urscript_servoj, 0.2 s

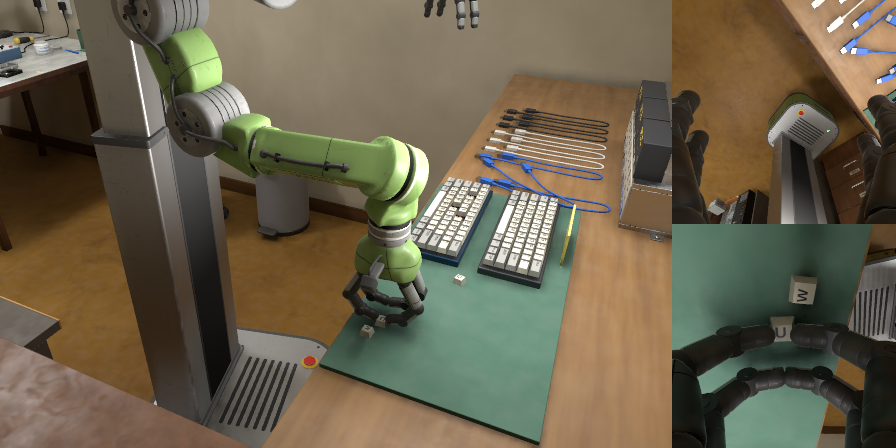R joints 19 -22 33 84 144 116 -46, 377 -282 815, 1 5 -100, -98 19 0, 10, tips 18 -13 131, 18 12 131, -18 6 130, -18 -6 130. L joints 39 -5 93 30 106 163 -168, 424 476 1116, 0 0 -100, 56 -83 0, 126, tips 18 74 147, 18 -74 147, -18 -74 147, -18 74 147. Torso joints 807. Base. Camera 429 -938 1378, -17 84 -52, 98 20 0
servoj([0.3237, -0.3901, 0.5697, 1.4665, 2.5197, 2.0281, -0.8091]) # right
rq_move(235) # right
set_thumb([0.018, -0.013, 0.131]) # right
set_index([0.018, 0.012, 0.131]) # right
set_middle([-0.018, 0.006, 0.130]) # right
set_ring([-0.018, -0.006, 0.130]) # right
servoj([0.6818, -0.0906, 1.6255, 0.5271, 1.8562, 2.8522, -2.9389]) # left
rq_move(0) # left
set_thumb([0.018, 0.074, 0.147]) # left
set_index([0.018, -0.074, 0.147]) # left
set_middle([-0.018, -0.074, 0.147]) # left
set_ring([-0.018, 0.074, 0.147]) # left
set_torso([0.807])
set_base([0.000, 0.000, 0.0000])

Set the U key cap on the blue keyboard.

servoj([0.3234, -0.4027, 0.5914, 1.4808, 2.5015, 2.0622, -0.8267]) # right
rq_move(255) # right
set_thumb([0.018, -0.011, 0.129]) # right
set_index([0.018, 0.007, 0.128]) # right
set_middle([-0.018, 0.004, 0.128]) # right
set_ring([-0.018, -0.003, 0.128]) # right
